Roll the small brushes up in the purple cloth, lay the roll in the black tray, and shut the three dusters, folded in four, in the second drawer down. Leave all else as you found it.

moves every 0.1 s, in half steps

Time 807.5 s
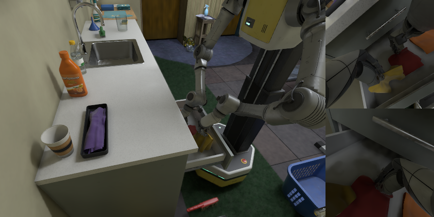C542 R534708430517597480406510467000t518545633i524560636m506559635r489554632e568617524 L563684408519598509596480521000t518453632i524438635m507439634r488443631e605580343

Rt501517493 L469514492506500509500t501486494
Rt501517493 L469512490506500509500t501486494e509496494
Rt501517493 L469512490506498509500t501486494e507496493
Rt501517493 L469514490506498509500t501486494e511502496
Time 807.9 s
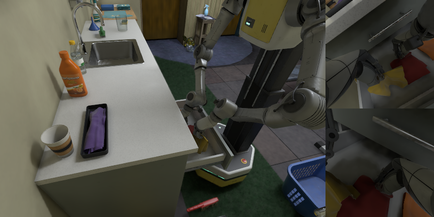C542 R534709430517597480406510467000t518545633i524560636m506559635r489554632e568617524 L556686406513598513597485520000t518453632i524438635m507439634r488443631e606581343

Rt501517493 L471516492506498509500t501486494e515508499
Rt501517493 L471518492504498511500t501486494e514510501
Rt501517493 L471520492504498511500t501486494e514512503
Rt501517493 L473520493504496511500t501486494e515514505
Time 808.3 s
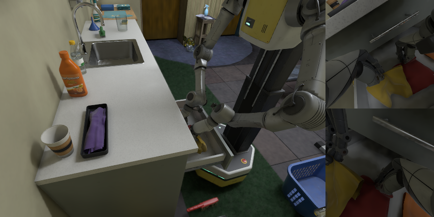C542 R534708430517597480406510467000t518545633i524560636m506559635r489554632e568617524 L550690405506598517597491521000t518453632i524438635m507439634r488443631e608584344

Rt501517493 L473520493504496511500t501486494
Rt501517493 L477518494502498509500t501486494
Rt501517493 L480514496502498509500t501486494
Rt501517493 L490508498t501486494
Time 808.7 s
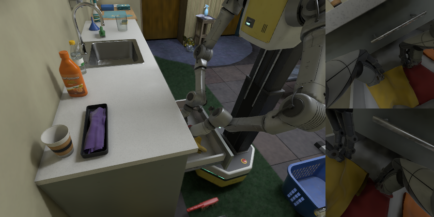C542 R534709430517597480406510467000t518545633i524560636m506559635r489554632e568617524 L545693403499598519597496523000t518453632i524438635m507439634r488443631e610588346

Rt501517493 Lt501486494
Rt501517493 Lt501486494
Rt501517493 L500502502t501486494
Rt501517493 Lt501486494
Rt501517493 Lt501486494
Rt501517493 Lt501486494
Rt501517493 Lt501486494
Rt501517493 Lt501486494
Rt501517493 Lt501486494
Rt501517493 Lt501486494
Rt501517493 Lt501486494
Rt501517493 Lt501486494
Rt501517493 Lt501486494
Rt501517493 Lt501486494
Rt501517493 L498502502t501486494
Rt501517493 L494508499500498502500t501486494
